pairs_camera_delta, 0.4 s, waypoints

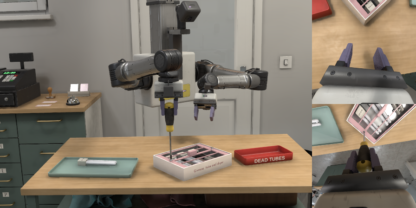R 46 24 1264, 3 98 20, 100 -2 -6, 31. L 206 54 1594, -16 87 -46, -96 -3 28, 56. Base. Camera 496, -3 -98 -19

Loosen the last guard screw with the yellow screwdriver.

R: position x=-1 y=+0 z=+2 rotation rx=+1.7 ry=+48.4 rz=+9.7 grip=-10 | L: position x=+0 y=+0 z=+0 | base forward=+0 left=+0 turn_left=+0.0
